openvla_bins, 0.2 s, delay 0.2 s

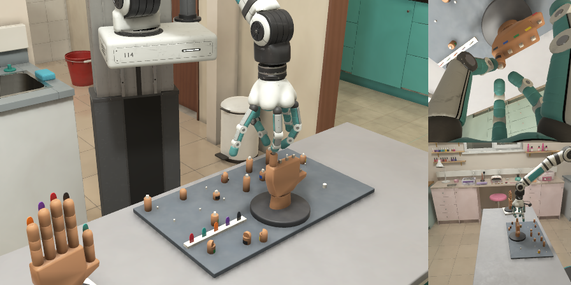R 130 0 1133, 5 92 39, 67 25 -69, 23, tips 0 -18 145, 92 -30 144, 12 18 145, -12 16 145, -92 -30 144. Base. Camera 685, 1 -90 -43

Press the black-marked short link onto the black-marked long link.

111 124 136 129 67 101 72 128 127 128 133 127 124 128 128 128 128 128 128 124 127 125 128 128 128
